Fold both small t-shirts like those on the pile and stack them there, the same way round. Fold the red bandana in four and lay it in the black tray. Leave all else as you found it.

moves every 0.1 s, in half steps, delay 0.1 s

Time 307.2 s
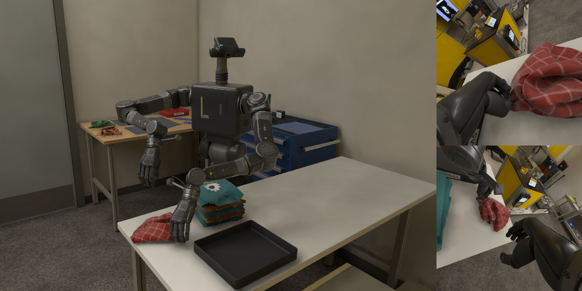C517 R433631568500600501484501401039t515520624i521574625m504574625r487575622l472576610e386573653 L464662513500600500541500591001t516457620i521442624m504439623r487440622l472438609e548600564

L503498505
L501498506t500496499i499505499m500502500r500502500l500502500
hold
Lt500495499i499506499m500502500r500502500
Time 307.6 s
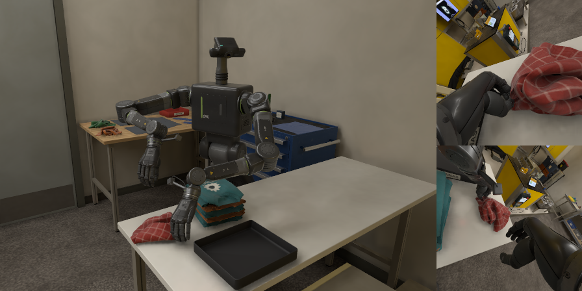C517 R433631568500600501484501401039t515520624i521574625m504574625r487575622l472576610e386573653 L465662514500600500541500591000t516456621i521443624m504441624r487443622l472441609e549601564

L502500503t500494498i500506498l500502500
Lm500502500r500502500
Lt501493498i500507498m500502500
hold
Lr500501500l501501500
Lt500492497i500508497m500503499r500502500l501502500
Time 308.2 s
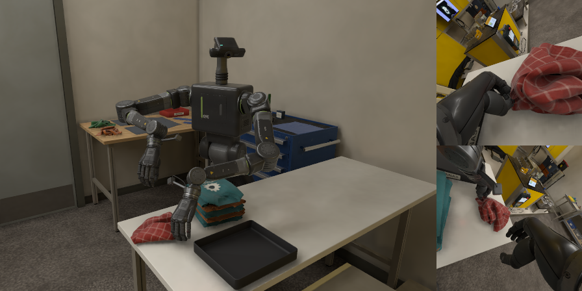C517 R433631568500600501484501401039t515520624i521574625m504574625r487575622l472576610e386573653 L465661514500600500541500591000t516456621i521443625m504444624r487447622l473445609e549601564

hold
Ll500501500
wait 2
L501496502
L501490502
L501484502i499508497
L502480499
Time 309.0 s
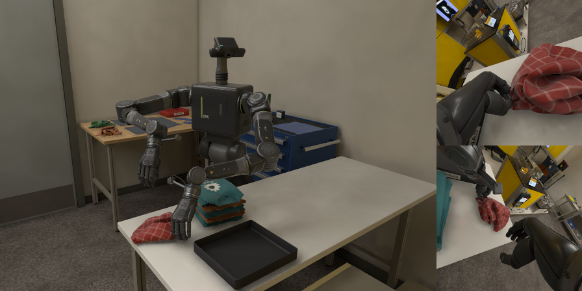C517 R433631567500600501484501401039t515520624i521574625m504574625r487575622l472576610e386573653 L465660514500600500541500591000t516456621i521443625m504445624r487447622l473445609e549600563

L502476499l500501500
L502472499t501492497
L502470499
L502468496i499509497
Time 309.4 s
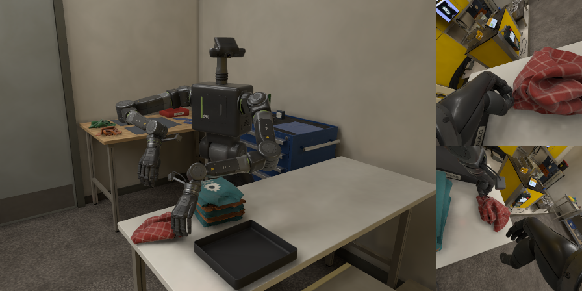C517 R433631568500600501484501401039t515520624i521574625m504574625r487575622l472576610e386573653 L465656513500600500541500591000t516456621i521443625m504446623r487447622l473446609e550598563

L501468497
L501472497r500501500
L500482500m500501500
hold
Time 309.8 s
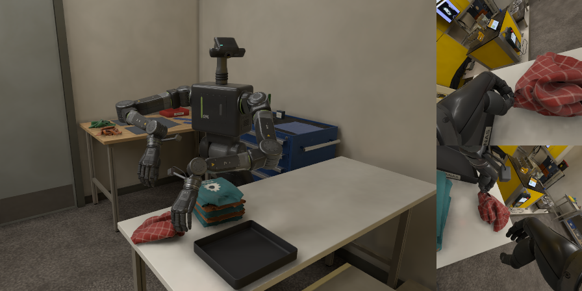C517 R433631568500600501484501401039t515520624i521574625m504574625r487575622l472576610e386573653 L466651512500600500541500591000t515456622i520443625m504446623r487448622l473446609e551597562

hold
Lt501491497
L501498502
Lm500501500
Li500510497r500501500l500501500
L501500502
Lt501491496m501502499
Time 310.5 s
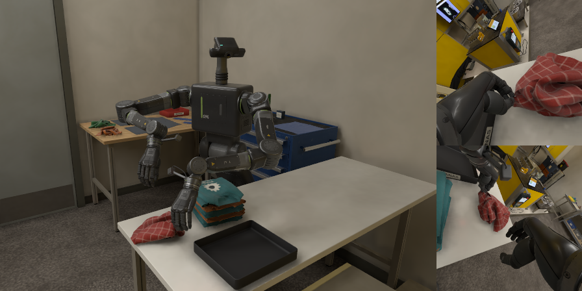C517 R433631568500600501484501401039t515520624i521574625m504574625r487575622l472576610e386573653 L466651512500600500541500591000t515456622i521444625m504446624r487449622l472447609e551597562

Lt501490496l500501500
hold
Li499510497
hold
L502492503r500501500
L502482503498500501500i499510496m500502500e503488494
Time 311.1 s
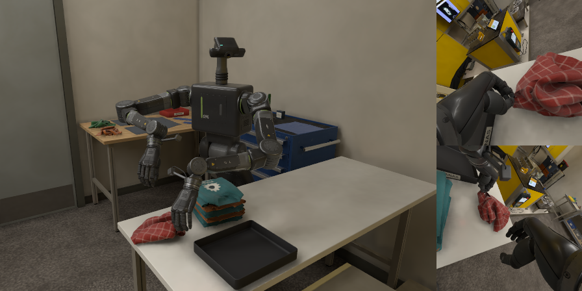C517 R433631568500600501484501401039t515520624i521574625m504574625r487575622l472576610e386573653 L466651513500600500541500591000t515456622i521445626m505447624r487449622l472448609e551597562

L499470503
L498466504498500501500
L499464505498500501500t502491497m500502499l500501500
L500462504497500502500t500504503i500504500m499503501r500503500l500503500
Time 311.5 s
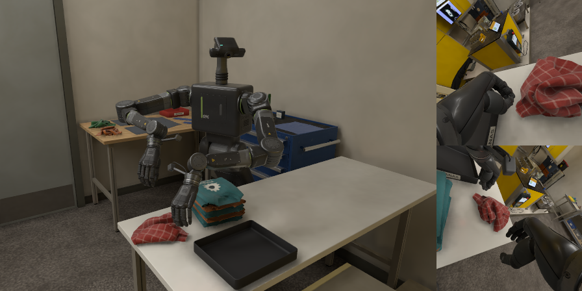C517 R433631568500600501484501401039t515520624i521574625m504574625r487575622l472576610e386573653 L466645513499600499541501591000t515454622i521446625m505447624r487450622l472448609e552594560

L499460505497502502500t500503503r500499500l500499500
L499458505497502502500t501501500i500503499m499500500
L497456506497500502500t502490496i499508497m501503498
L499458505497500502500t501497499i500505499m501501500
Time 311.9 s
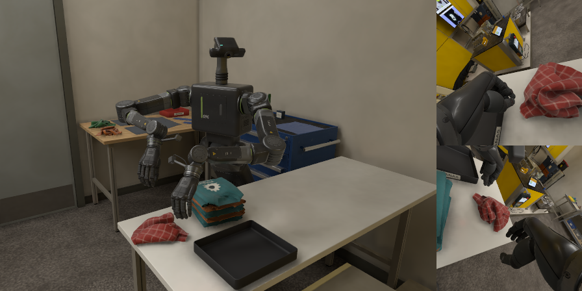C517 R433631568500600501484501401039t515520624i521574625m504574625r487575622l472576610e386573653 L465637513498600496541504591000t515456623i521447626m504449625r487449622l472447609e553592559

L499472503
L499488503m500501500
hold
L501498502
hold
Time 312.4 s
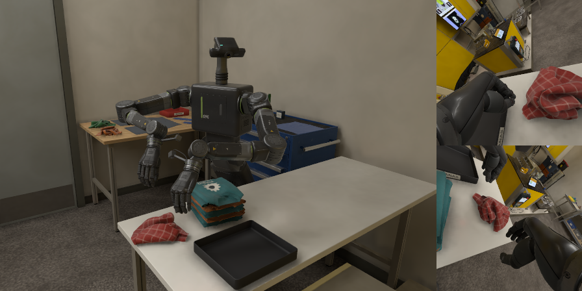C517 R433631568500600501484501401039t515520624i521574625m504574625r487575622l472576610e386573653 L465634514497600495542505591000t515457624i522448626m504449625r487449622l472447609e553591559

L501496502t500497499i499503498
hold
Lt500498499i500502499
Lt501497499
hold
Lt501497499
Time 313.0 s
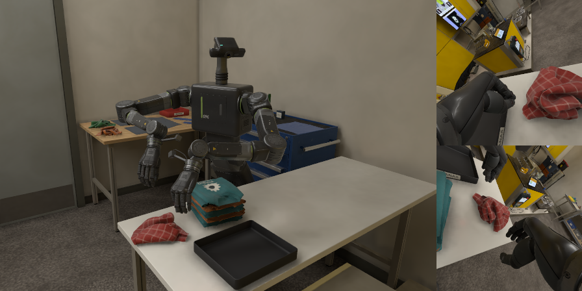C517 R433631568500600501484501401039t515520624i521574625m504574625r487575622l472576610e386573653 L465634513497600495542505591000t514459624i522450625m504450625r487449622l472447609e554591559

hold
hold
hold
Li500499500
hold
hold
hold
Lt500497499
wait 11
Li501498500
hold
Lt500498499
hold
Lt500497499
Li500499500m500501500
Lt500497499
L501498502t500499499i501497500m500499500r500499500l500499500
L502500503t500501500i500495501m500498500r500498500l500498500
L504504502502502499500t500507500i501494500m500492500r500493500l500494500
L505504504t500504500i501491502m500497500r500497500l500497500
L506506503502502499500t500507500i500490500m500493500r500493500l500493500
L505508504t501503500i499495499m500497500r500497500l500497500
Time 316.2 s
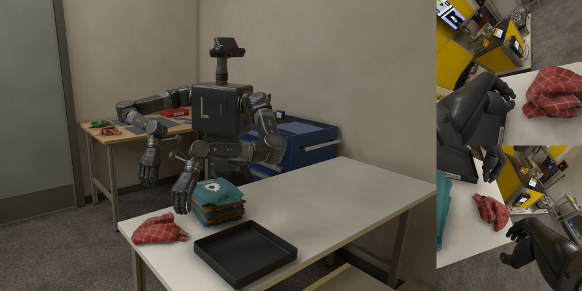C517 R433631568500600501484501401039t515520624i521574625m504574625r487575622l472576610e386573653 L466635514498600496542504590005t514464624i523443627m504445625r487444622l472442609e554591559

L504512502502502499500t501506500i499494499m500493500r500493500l500493500
L504514502502504499500t501502500i499498499m500497500r500497500l500497500
L505516504t500505500i500494500m500494500r500494500l500494500
L506518503502502499500t500503500i500497500m500497500r500497500l500497500
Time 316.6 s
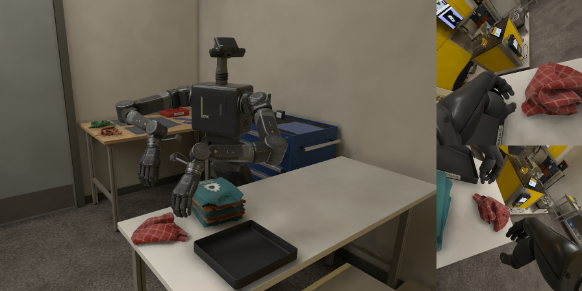C517 R433631568500600501484501401039t515520624i521574625m504574625r487575622l472576610e386573653 L467638514498600498544503590016t515469624i521438625m504438625r487438622l472436609e555592560

L505520504502502499500t500506500i500494500m500494500r500494500l500494500
L505522504502502499500t501502501i499498500m500497500r500497500l500497500
L505522504502504499500t501505501i499495500m500494500r500494500l500494500
L505522501t500502500i500498500m500497500r500497500l500497500
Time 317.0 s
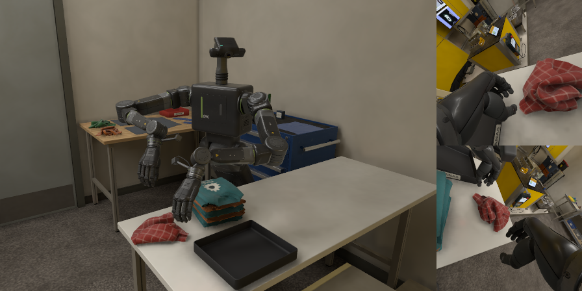C517 R433631568500600501484501401039t515520624i521574625m504574625r487575622l472576610e386573653 L468643514499600499545501589026t515474624i521432625m504433625r487432622l472430609e556594561

L505522501502502499500t500505500i500495500m500495500r500495500l500495500
L505524504t500502500i500499500m500499500r500499500l500499500
L504524502t500506500i500495500m500495500r500495500l500495500
L504526502t500502500i500498500m500498500r500498500l500498500
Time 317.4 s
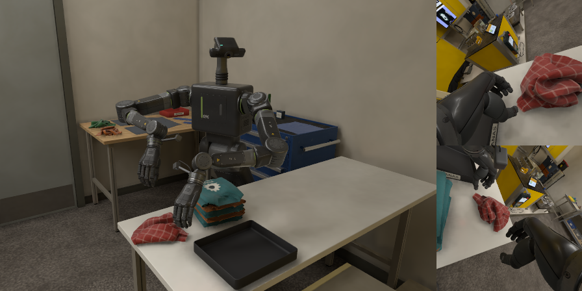C517 R433631568500600501484501401039t515520624i521574625m504574625r487575622l472576610e386573653 L469648515500600500547500588035t515478624i521428625m504428625r487428622l472426609e556596561

L504528502t500505500i500495500m500495500r500495500l501495500
L502530503t500502500i500498500m500499500r500499500l501498500
L502532503t500504500i500496500m500496500r500497500l500496500
L501532502
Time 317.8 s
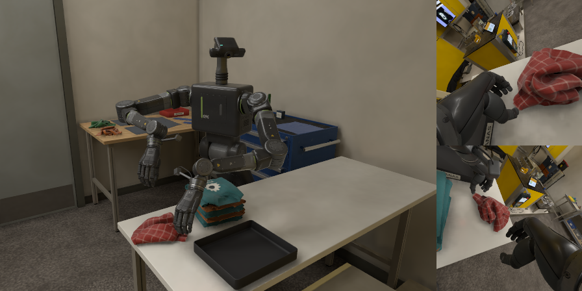C517 R433631568500600501484501401039t515520624i521574625m504574625r487575622l472576610e386573653 L469653515500600500547500588043t515482624i521424625m504424625r487423622l473421609e556597562

L501522502m500498500
hold
hold
hold
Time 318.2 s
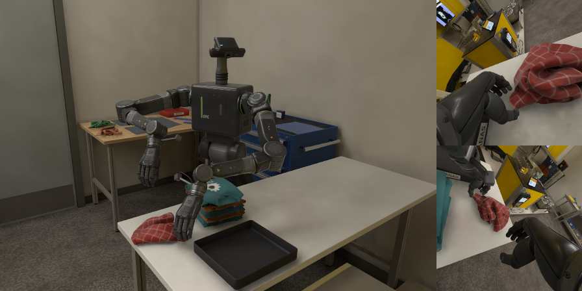C517 R433631568500600501484501401039t515520624i521574625m504574625r487575622l472576610e386573653 L469658515500600500547500588048t515485624i521422625m504422625r487422622l472419609e555599563

hold
hold
L499496503
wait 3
L498502504500496500500
L497506506500488500500e488502500
L498510508500484500500
L499510505500482500500
